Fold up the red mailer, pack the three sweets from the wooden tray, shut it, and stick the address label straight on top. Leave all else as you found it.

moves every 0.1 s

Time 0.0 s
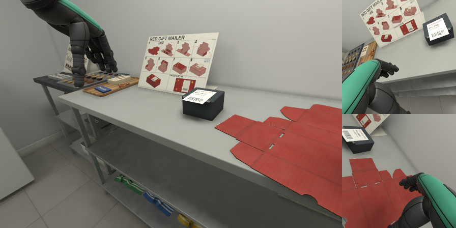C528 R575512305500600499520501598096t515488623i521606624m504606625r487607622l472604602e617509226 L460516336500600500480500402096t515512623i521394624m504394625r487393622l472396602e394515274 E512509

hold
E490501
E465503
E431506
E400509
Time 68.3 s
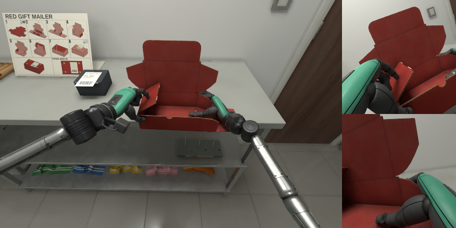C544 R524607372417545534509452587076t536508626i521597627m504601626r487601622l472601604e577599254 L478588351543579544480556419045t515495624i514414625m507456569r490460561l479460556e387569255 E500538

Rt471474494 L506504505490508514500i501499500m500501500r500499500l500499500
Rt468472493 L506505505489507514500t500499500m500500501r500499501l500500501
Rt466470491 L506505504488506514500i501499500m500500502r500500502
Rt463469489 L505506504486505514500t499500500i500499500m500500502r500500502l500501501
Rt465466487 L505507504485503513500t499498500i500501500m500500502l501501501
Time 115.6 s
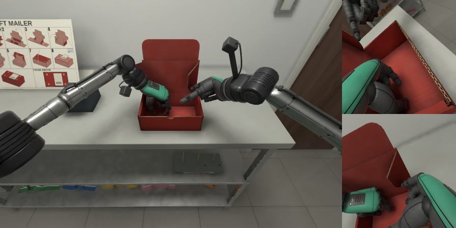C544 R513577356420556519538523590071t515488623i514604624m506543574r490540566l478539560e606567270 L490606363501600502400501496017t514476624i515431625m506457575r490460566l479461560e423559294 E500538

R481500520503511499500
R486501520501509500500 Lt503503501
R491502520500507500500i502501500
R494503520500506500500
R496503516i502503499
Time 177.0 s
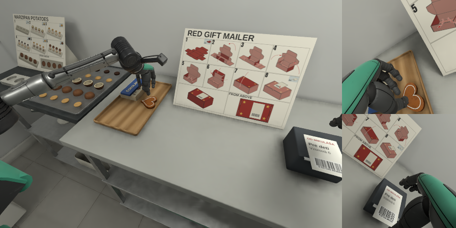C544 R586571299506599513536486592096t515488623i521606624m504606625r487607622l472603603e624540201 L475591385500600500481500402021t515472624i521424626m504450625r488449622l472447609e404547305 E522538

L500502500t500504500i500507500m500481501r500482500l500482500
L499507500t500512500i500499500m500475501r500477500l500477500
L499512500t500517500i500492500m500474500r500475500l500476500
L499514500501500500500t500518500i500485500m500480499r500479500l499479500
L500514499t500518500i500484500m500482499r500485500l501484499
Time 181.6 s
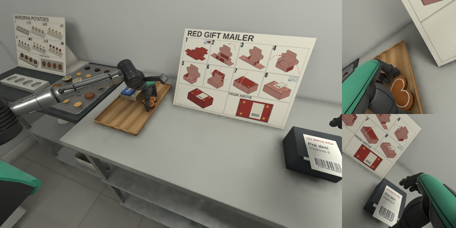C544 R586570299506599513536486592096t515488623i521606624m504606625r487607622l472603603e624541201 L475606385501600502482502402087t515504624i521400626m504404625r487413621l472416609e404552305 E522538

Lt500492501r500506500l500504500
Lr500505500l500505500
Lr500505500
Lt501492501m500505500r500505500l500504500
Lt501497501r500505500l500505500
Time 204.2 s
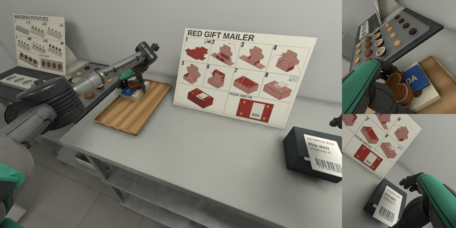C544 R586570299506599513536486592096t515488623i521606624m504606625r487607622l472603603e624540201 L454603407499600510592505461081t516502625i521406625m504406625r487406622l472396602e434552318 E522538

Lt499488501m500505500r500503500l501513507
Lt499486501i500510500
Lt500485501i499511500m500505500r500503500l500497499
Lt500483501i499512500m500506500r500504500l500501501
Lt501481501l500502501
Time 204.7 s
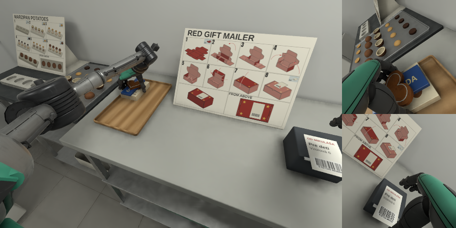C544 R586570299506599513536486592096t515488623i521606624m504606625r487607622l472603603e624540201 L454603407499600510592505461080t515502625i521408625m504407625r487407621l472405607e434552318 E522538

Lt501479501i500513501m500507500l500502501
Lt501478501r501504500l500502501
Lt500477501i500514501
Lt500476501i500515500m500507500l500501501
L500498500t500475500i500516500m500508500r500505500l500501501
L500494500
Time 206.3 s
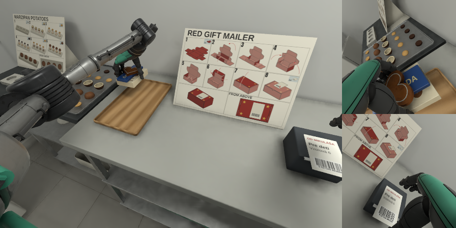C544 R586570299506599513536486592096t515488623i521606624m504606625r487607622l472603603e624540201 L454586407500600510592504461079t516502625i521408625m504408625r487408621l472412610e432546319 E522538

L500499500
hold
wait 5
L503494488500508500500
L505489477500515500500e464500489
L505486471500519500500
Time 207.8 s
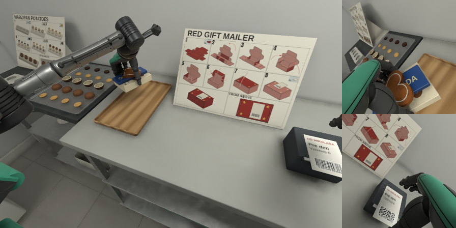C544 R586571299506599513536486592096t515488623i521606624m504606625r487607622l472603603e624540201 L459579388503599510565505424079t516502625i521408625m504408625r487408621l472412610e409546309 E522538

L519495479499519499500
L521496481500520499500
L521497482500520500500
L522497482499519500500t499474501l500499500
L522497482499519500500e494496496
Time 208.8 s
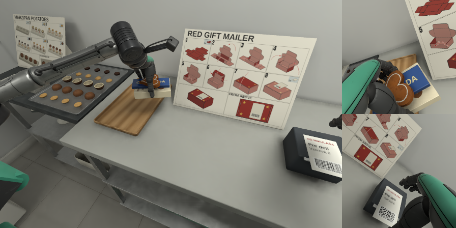C544 R586571299506599513536486592096t515488623i521606624m504606625r487607622l472603603e624541201 L482576369508600505501505400079t515502625i521408625m504408625r487408621l472412610e402544304 E522538

L522497483499519500500
L523497483500519500500
L523497482500519500500
L520497483500518499500
L513498489500512499500
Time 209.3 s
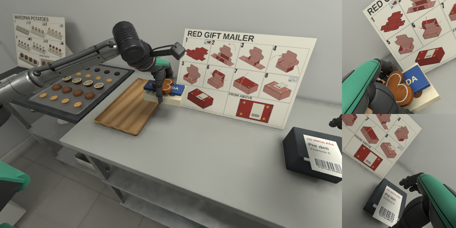C544 R586571299506599513536486592096t515488623i521606624m504606625r487607622l472603603e624541201 L494575360509600501467504406079t515502625i521408625m504408625r487408621l472412610e402545304 E522538

hold
hold
hold
hold
B499497500
B496491500
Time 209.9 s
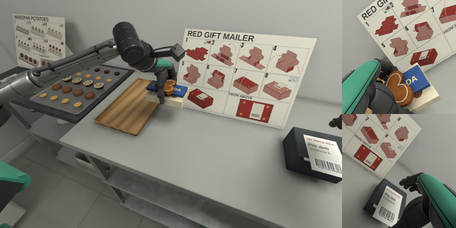C544 R586571299506599513536486592096t515488623i521606624m504606625r487607622l472603603e625541201 L495575359510599501463504407079t515502625i521408625m504408625r487408621l472412610e403545304 E522538

B492485500
B489478500
B487472501
B485466501
B482462501
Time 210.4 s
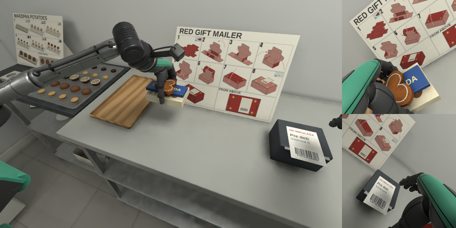C544 R586571299506599513536486592096t515488623i521606624m504606625r487607622l472603603e624541201 L495575360510599501463505407079t515502625i521408625m504408625r487408621l472412610e402545304 E522538

B480458501
B478455501
B477452500
B476451500
B477450501
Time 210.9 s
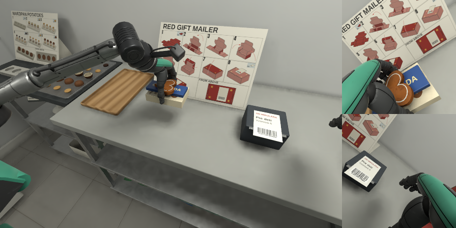C544 R586571299506599513536486592096t515488623i521606624m504606625r487607622l472603603e624541201 L495575360510599501463505407079t515502625i521408625m504408625r487408621l472412610e402545304 E522538

Lt501473500 B477451501
B477452501
B478455501
B480457501
B482462500
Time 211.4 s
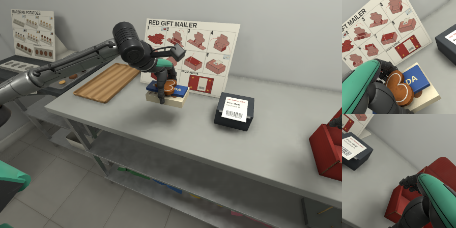C543 R586571299506599513536486592096t515488623i521606624m504606625r487607622l472603603e624541201 L495575360510599501463505407079t516502625i521408625m504408625r487408621l472412610e402545305 E522538

B484466500
B486472500
B489477501
B493484501
B496491500
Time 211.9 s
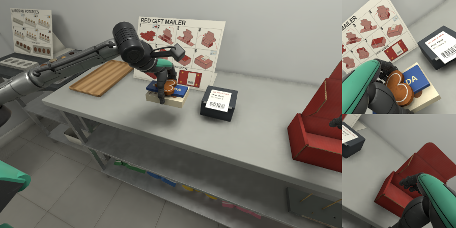C543 R586571299505599513536486592096t515488623i521606624m504606625r487607622l472603603e624541202 L495575360510599501463505407079t516502625i521408625m504408625r487408621l472412610e402545305 E522538

B498496500
B499493500
B499485500
B498476500
L505497497500500501500 B498468500
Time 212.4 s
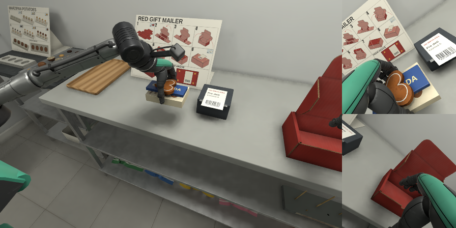C544 R587571299506599513536486592096t515488623i521606624m504606625r487607622l472603603e626541200 L495576359511599501463504407079t516502625i521408625m504408625r487408621l472412610e403545303 E522538

B497461500
L502499499 B496455500
B496449500
B496445500
B496442500
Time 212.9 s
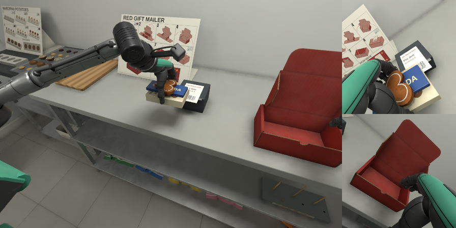C544 R587571299506599513536486592096t515488623i521606624m504606625r487607622l472603603e625541201 L495575359510599500463504407079t516502625i521408625m504408625r487408621l472412610e403545304 E522538

B495441500
B496442500
B496444500
B496447500
B496452500
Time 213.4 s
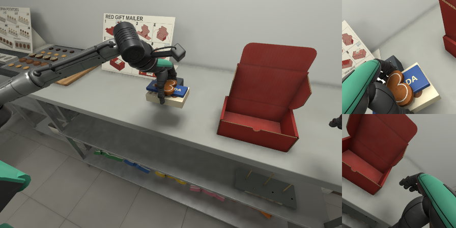C544 R586571299506599513536486592096t515488623i521606624m504606625r487607622l472603603e624541201 L495575360510600501463504407079t516502625i521408625m504408625r487408621l472412610e402545304 E522538

B497458500
B497465500
Lt499474500 B498473500
B499482500
B499490500
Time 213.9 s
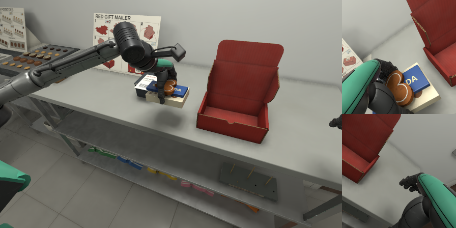C543 R586571299505599513536486592096t515488623i521606624m504606625r487607622l472603603e623541201 L495575360509600501463504407079t515502625i521408625m504408625r487408621l472412610e402545305 E522538

hold
hold
hold
hold
hold
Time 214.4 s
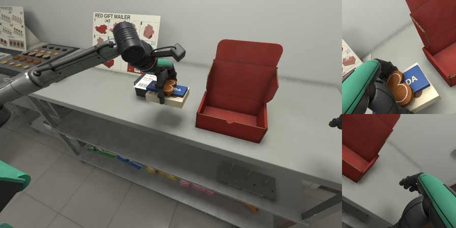C544 R586571299506599513536486592096t515488623i521606624m504606625r487607622l472603603e624541201 L495575360510600501463504407079t515502625i521408625m504408625r487408621l472412610e403545304 E522538

hold
hold
hold
hold
hold
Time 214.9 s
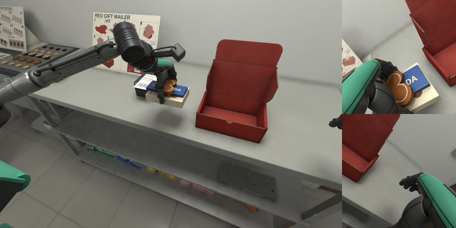C544 R586571299506599513536486592096t515488623i521606624m504606625r487607622l472603603e624541201 L495575360510600501463504407079t515502625i521408625m504408625r487408621l472412610e402545304 E522538

hold
hold
L521500491
L543502483
L555503478t501473501i499515500
L555503478
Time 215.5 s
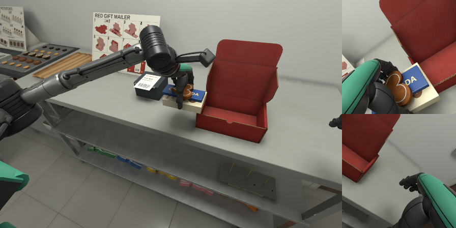C544 R586571299506599513536486592096t515488623i521606624m504606625r487607622l472603603e624541201 L512577353510600500463504407079t515502625i521408625m504408625r487408621l472412610e413549311 E522538

L554502478e546507519
L553502480e549504517
L552502488e550503513
L551503499e550502509
L550502514e548498506
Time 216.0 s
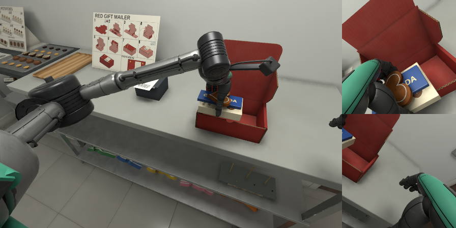C544 R586571299506599513536486592096t515488623i521606624m504606625r487607622l472603603e624541201 L539579348509600500463503407079t515502625i520408625m504408625r487408621l472412610e439552319 E522538

L545503523e545497503
L528502518e528498501
L510499507
hold
L498498500
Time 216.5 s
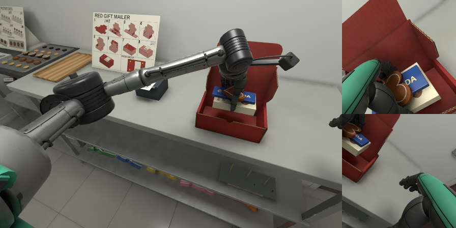C544 R586571299506599513536486592096t515488623i521606624m504606625r487607622l472603603e624541201 L549579353510600500463504407079t515502625i520408625m504408625r487408621l472412610e451550320 E522538

hold
hold
hold
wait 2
L499500500
L500507503
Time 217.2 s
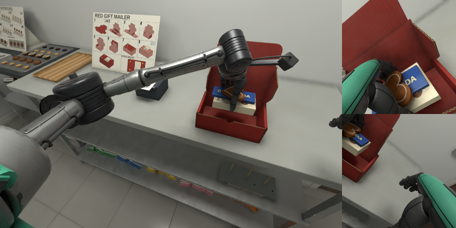C544 R586571299506599513536486592096t515488623i521606624m504606625r487607622l472603603e624541201 L549580353510600500463504407079t515502625i520408625m504408625r487408621l472412610e451551320 E522538

L501516506
L502522505
L501525502
L500526500
L499525499
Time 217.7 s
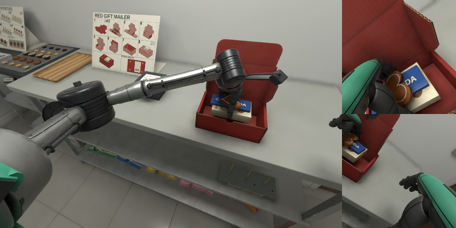C544 R586571299506599513536486592096t515488623i521606624m504606625r487607622l472603603e624541201 L550591355510600500463504407079t515502625i520408625m504408625r487408621l472412610e451556318 E522538

L499524499
L500522500e498507498
L500518500e499504499
L500512500t499473500i500515500
L499509500
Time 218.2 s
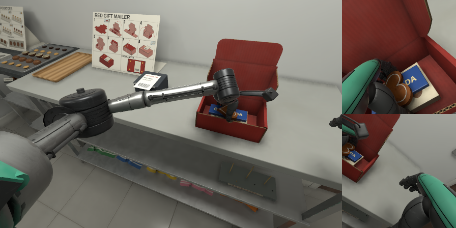C544 R586571299506599513536486592096t515488623i521606624m504606625r487607622l472603603e624540201 L549602355510600500463504407079t515502625i521408625m504408625r487408621l472412610e450559317 E522538

L499507500
L500504500
L500502499500499500500
hold
hold
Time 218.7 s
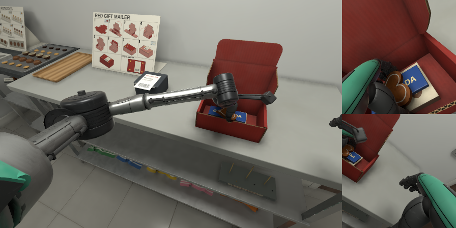C544 R586571299506599513536486592096t515488623i521606624m504606625r487607622l472603603e624540201 L550603355510599501464505407079t514502625i521408625m504408625r487408621l472412610e450560317 E522538

hold
Lt500487501i500507500m500503500r500502500
L500501500t500499500i500500501m500501500r500500501l500499500
Lt500501500i500499500m500499500r500499500
L500499500t500501500i500499500m500498500r500499500l500498499
L500494499t500501501i500498500m500498500r500498500l500498499
L500486499i500499500r500498500
L500477499m500499500l500501500
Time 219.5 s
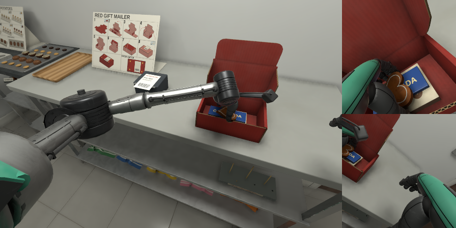C544 R586571299506599513536486592096t515488623i521606624m504606625r487607622l472603603e624540201 L550601355510599501464504407086t514506625i521405625m504405625r487405622l472410609e450559317 E522538

L499471499t500499500i500499500m500498500r500499500l501500500
L499463498i500496500m500497500r500496500l500494498
L499460497t500499500i500497500e501482505
L499473498l500494498
Lr501500500l500496498
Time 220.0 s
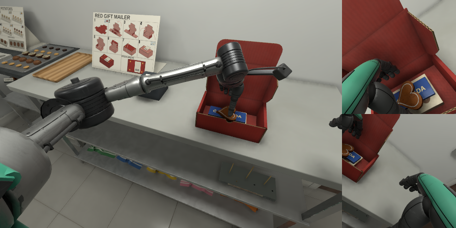C544 R586571299506599513536486592096t515488623i521606624m504606625r487607622l472603603e624541201 L549585354510599501464505407087t514504625i521402625m504402625r487401621l472404606e451553319 E522538

hold
hold
hold
hold
hold
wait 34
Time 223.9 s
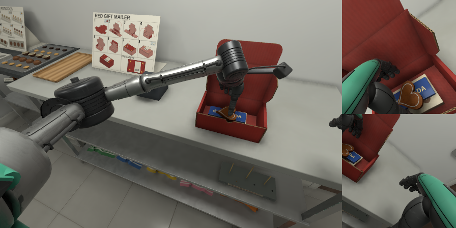C544 R586571299506599513536486592096t515488623i521606624m504606625r487607622l472603603e624541201 L549585354510600501464504407087t514504625i521402625m504402625r488401621l473403606e451553319 E522538

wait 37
R500498503t500502501i500498501m500499500l500499501 L499496498501501501500t501502499i500501500m500501500r500501500l500501501
R502488516t500512502i500490502m500494500r500494500l500495503 L492479492503501503500t501496499i500507500m500506500r500506500l500506502
R504477532501500500500t500517501i500485501m500488500r500488500l500491505 L485460487506500506500t500490500i500512500m500512500r500512500l500510503
R504472541502500500500i500490500m500488500r500489500l500492504 L482449490508500504500t500488500i500512500m500512500r500512500
R505471542502500499500t500510500i500495498m500488500r500489500l500490504 L482447495508500501500t500488500i500511500m500511500r500511500l500508501e489476504
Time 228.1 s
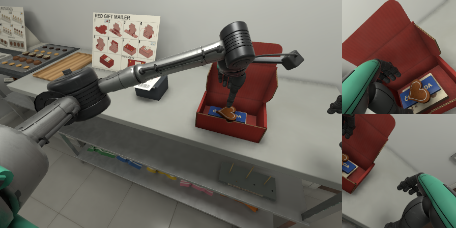C544 R588563310505599514536485592075t515503624i521591626m504595625r487596622l472594607e624545214 L544571351505600508463510408068t515496625i521413625m504413625r488412621l473412609e449547320 E522538

R505471541t500506500i500494499m500488500r500489500l500489502 L482445500507500499500t500491500i500505500m500505500r500505500e487477503
R504472541502500499500t500507500i500489500m500488500r500489500l500495501 L483445502507500498500t500496500i500503500m500504500r500504500e489478502
R501475542t500505500i500495500m500495500r500496500l500497500 L486449507507500497500m500501500e491480502
R499478544t500504500i500495500m500497500r500496500l500498499 L490454514507500498500t500494500i500505500m500503500e494481501
R496482547500500500500t501506500 L499466530505500499500t500499500i500501500m500501500e503485501
